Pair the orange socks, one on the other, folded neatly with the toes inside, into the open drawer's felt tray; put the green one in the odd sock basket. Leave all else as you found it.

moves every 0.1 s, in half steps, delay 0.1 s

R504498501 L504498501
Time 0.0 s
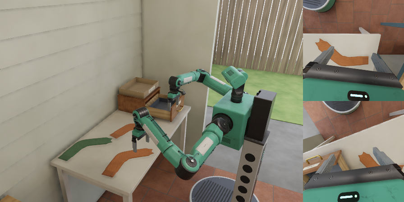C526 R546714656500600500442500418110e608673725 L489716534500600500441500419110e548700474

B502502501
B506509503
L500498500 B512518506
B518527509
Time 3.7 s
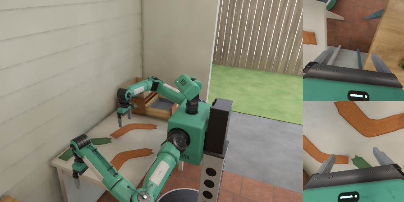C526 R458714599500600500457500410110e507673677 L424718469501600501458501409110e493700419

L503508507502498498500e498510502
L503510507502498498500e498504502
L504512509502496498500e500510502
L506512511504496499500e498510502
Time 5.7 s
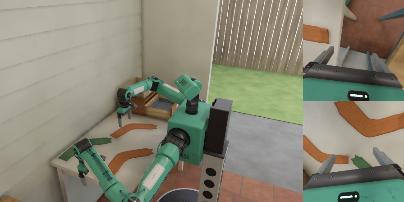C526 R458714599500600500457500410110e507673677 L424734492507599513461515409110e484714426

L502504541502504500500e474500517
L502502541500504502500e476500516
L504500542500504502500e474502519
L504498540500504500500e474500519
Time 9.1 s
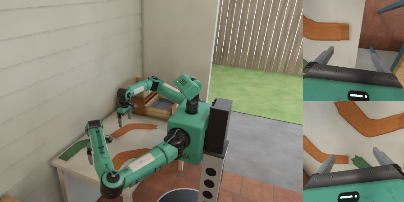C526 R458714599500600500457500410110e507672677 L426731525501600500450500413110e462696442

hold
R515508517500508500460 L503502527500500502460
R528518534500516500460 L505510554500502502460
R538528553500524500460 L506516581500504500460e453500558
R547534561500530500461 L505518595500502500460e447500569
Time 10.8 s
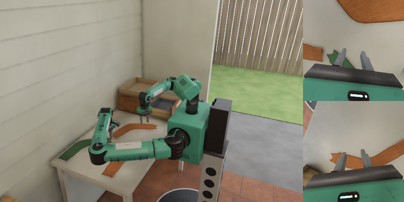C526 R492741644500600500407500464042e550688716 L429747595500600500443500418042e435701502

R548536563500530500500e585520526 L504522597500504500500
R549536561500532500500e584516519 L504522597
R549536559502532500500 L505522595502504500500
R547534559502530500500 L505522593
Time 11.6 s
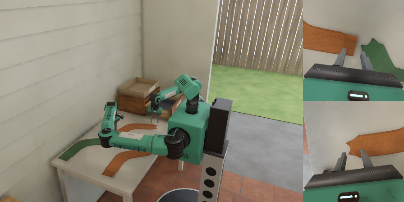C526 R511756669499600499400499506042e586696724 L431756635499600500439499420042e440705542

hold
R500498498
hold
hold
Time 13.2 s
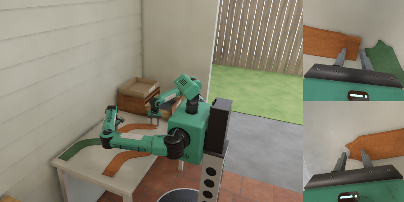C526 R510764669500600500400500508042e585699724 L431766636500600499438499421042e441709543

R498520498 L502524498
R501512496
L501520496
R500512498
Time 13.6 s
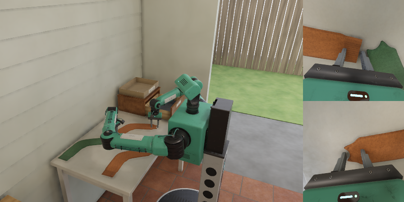C526 R510767669499600501400499508041e584700724 L431768636500600501438500421041e441710543

hold
hold
R494508499498500498460e488494500 L506514501496500499460
R488506498e485494501 L509508506
R490506498 L507506506
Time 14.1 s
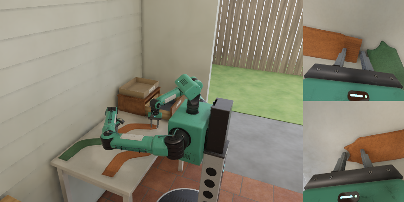C526 R510767669498600501400498508036e584700724 L431768637501600501438501421034e441711544

R496506497 L504506499
R496506497 L504508501
R494506499 L505506503
R494504499 L507504504
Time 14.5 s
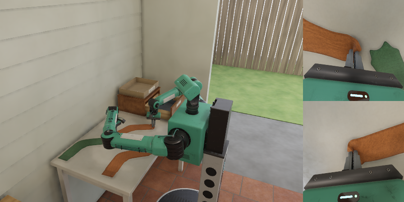C526 R507766669499600500400499508003e582699723 L432767638500600500438500421004e442711545

R494498499 L506498501
R492480490500498500500 L502480488e496484491
R492456478500496500500 L500456471502498500500
R491430463500496500500 L497430454502496500500
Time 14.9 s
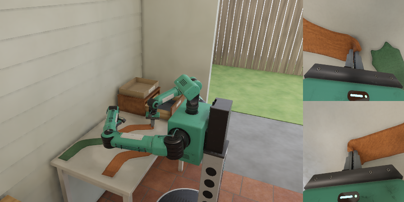C526 R506765669499600500400499508003e580699723 L433766638500600499438499421004e441709545

R489418457500494500500 L495418446500494500500
R487416454500494498500 L494414442500494500500
R485420452500494498500 L495418438498494500500
R481432443500492500500 L493430427498492500500e486466440
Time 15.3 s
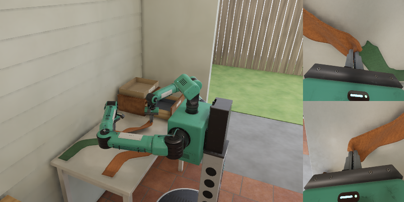C526 R503749661500600500400500504003e573692722 L432750627500600500441500419004e438702534

R479448434500492500500 L491446416500492500500
R478466428500492500500 L489466406500490500500
R477480426500490500500e422476472 L488482400500488498500
R475494425500488500500 L491494398500490498500e497502405
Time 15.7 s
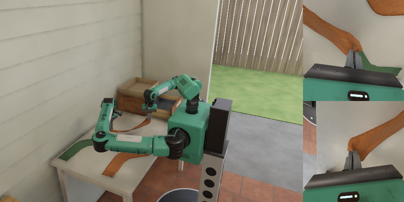C526 R499737647500600500400500498003e558686718 L430738610499600500447500415004e435697518

R475500423500488500500 L491500398500490500500e503502405
R475504421500490500500 L491502398498490500500e507506407
R475504423500490502500 L491504398498490500500e513506409
R475502423500490502500 L490502400500488500500e519504408
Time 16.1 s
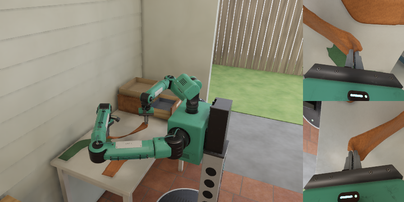C526 R493737631500600501401500489003e540683710 L427738588500600500453500412004e436697496

R475502423500490500500 L490500400500488500500e523502409
R475502423500490500500 L490502400498490500500
R477502426500488502500 L492502402498490500500
R480502437500490502500 L493502415500490500500
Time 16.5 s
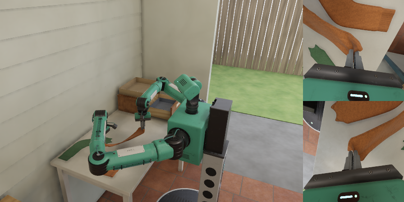C526 R486738612500600501402500481003e520682695 L424739563500600500462500408004e443698471

R485502452498494500500 L495500436500494500500
R495500476498496500500 L499500467
R501500496 L502498492498498500500
hold
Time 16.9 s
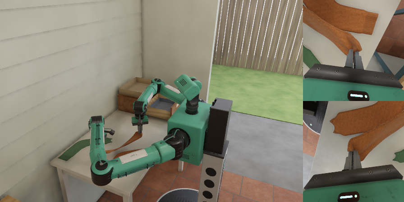C526 R483738603500600501403500476003e515682690 L423739551500600500465500406004e447699463

hold
R502498498
hold
hold
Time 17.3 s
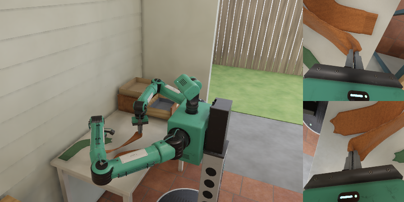C526 R483738603500600500403500476003e515682690 L423739552500600499466500406004e447699463

L504498503
hold
hold
hold
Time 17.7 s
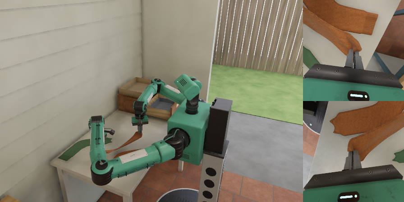C526 R483738603500600500403500476003e515682690 L423739552500600500466500406004e446699463

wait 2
R512518492 L510516492
R520538484 L518538483
R528556473 L526556473
R533564468 L531566468502500502500
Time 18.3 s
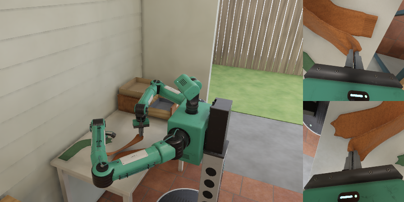C526 R486744600500600500403500476003e514684689 L426745549500600500466500406004e448700461

R536560467 L534562466e527514461
R535552468 L534552466
R533542468 L533540468
R531536468 L531534470
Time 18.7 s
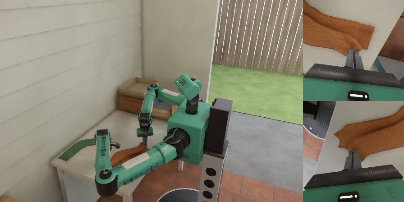C526 R493757593500600500403500476003e509692684 L433758542499600500465500406004e454704452

R528528473 L526528473
R521520480 L521520480
R512510490 L512510490
Re498494498
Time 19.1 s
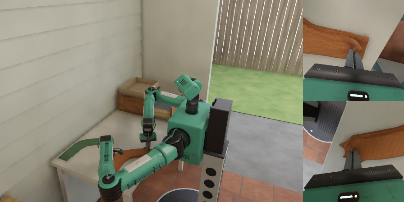C526 R498763587500600500403500476003e505696679 L437764536500600500465500406004e459705446

hold
R502498500
hold
hold
hold
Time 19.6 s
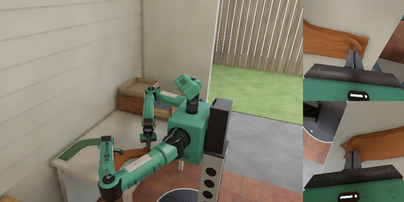C526 R498763587500600500403500476003e505695679 L437764536500600500465500406004e459705446

R504498503
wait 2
R502500500
hold
R504498501500500500540 L501498496500500500540
R506496501500500500540 L498496489500500500540
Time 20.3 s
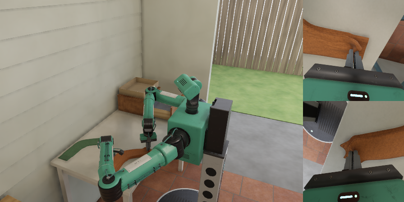C526 R498763588500600500403500476003e505695679 L437764536500600500465500406004e459705446

R508496502500500500540 L497496483500500500539
R508496502500500500520 L497496483
R507496504 L497496485
L497496487
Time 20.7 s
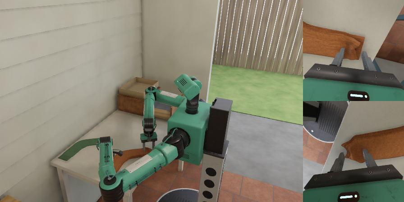C526 R499762588500600500403500476056e505695679 L437764533500600501465500406050e461705443

R504504501499500506500 L500502492504500499500
R500518500495500515500 L502516500513498497500
R500526500495500515500 L504524503513498495500
R502524500498500508500 L504522503
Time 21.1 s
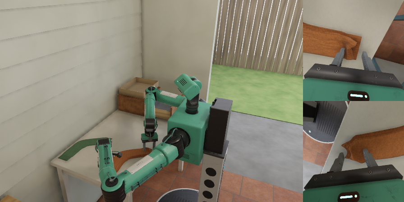C526 R499764588495600499403495476056e505696680 L436765531501600505466505406050e464705440

R494516499 L505516507502500498500
R484512497 L507512516
R480512496 L508512520
hold
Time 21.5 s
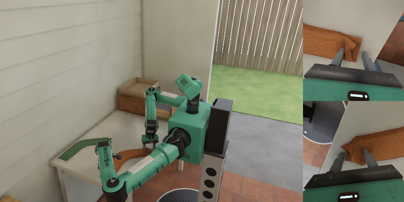C526 R498766588493600499403493476059e505697680 L436767532502600507466507406053e463706441

hold
L506510511
hold
R482510496499502506460 L507510516506500499460
